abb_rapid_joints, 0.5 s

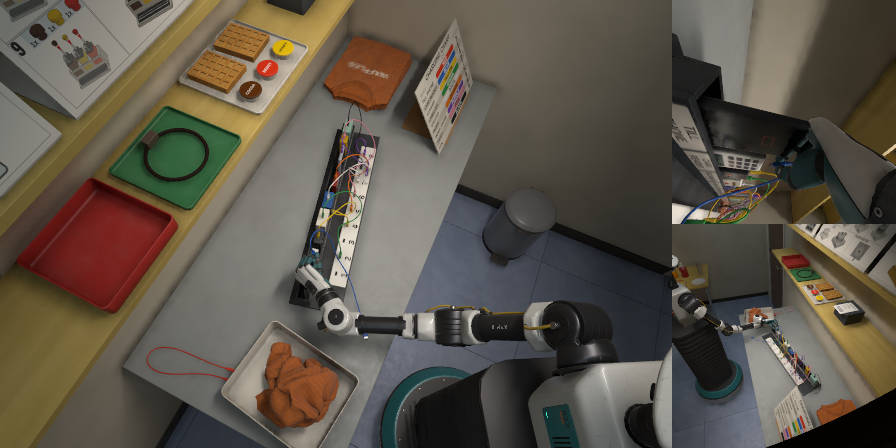R joints 23 13 54 -82 -58 35, 532 -509 153, -18 -94 -28, 93 -26 27, 0, tips 11 36 124, 18 51 126, 6 45 62, -10 43 56, -22 42 51. Torso joints 441. Base. Camera 510 -8 1352, -4 -45 -89, -100 5 2
MoveAbsJ [23.3,13.0,53.6,-81.7,-57.8,35.5], vmax, fine, tool0;
g_MoveTo 0.0;
Set_thumb [11.3,36.3,124.2];
Set_index [18.1,51.4,125.7];
Set_middle [6.3,45.3,62.2];
Set_ring [-9.8,43.0,55.5];
Set_little [-22.3,41.5,50.5];
Set_torso [440.9];
Set_base [0.0,0.0,0.0];

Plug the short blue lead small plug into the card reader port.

MoveAbsJ [26.1,12.7,53.5,-74.6,-62.1,45.4], vmax, fine, tool0;
Set_thumb [15.8,48.7,120.6];
Set_index [18.8,40.6,122.6];
Set_middle [6.2,45.3,62.2];
Set_ring [-9.9,43.1,55.2];
Set_little [-22.0,41.5,50.6];
Set_base [0.0,-0.1,0.0];
